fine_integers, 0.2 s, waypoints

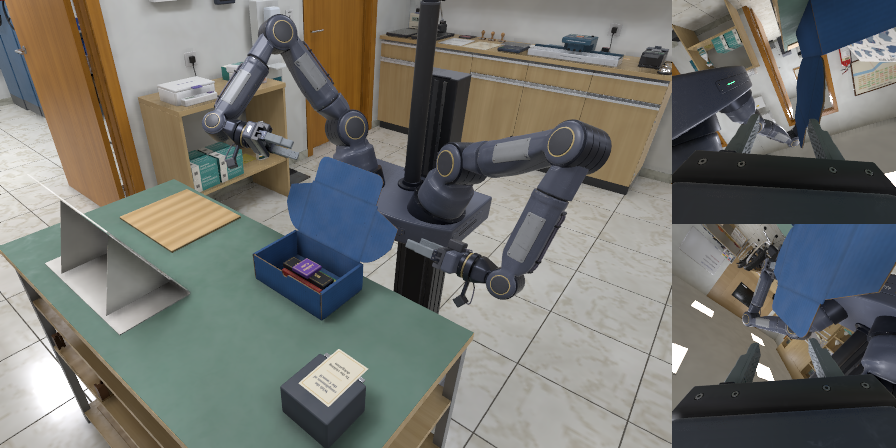R 345 -156 305, -35 92 -16, -60 -35 -72, 64. L 286 219 141, 0 -100 -1, 90 0 43, 64. Base. Camera 1112 664 770, -64 -55 -53, -66 76 0
34480,-15600,30534,-17711,3476,8134,6385,28556,21940,14115,13917,8812,-8768,6411,0,0,0

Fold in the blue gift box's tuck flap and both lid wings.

32730,-15826,29688,-16665,5095,8420,6385,28569,21970,14104,13997,8799,-8777,6411,-45,-26,3
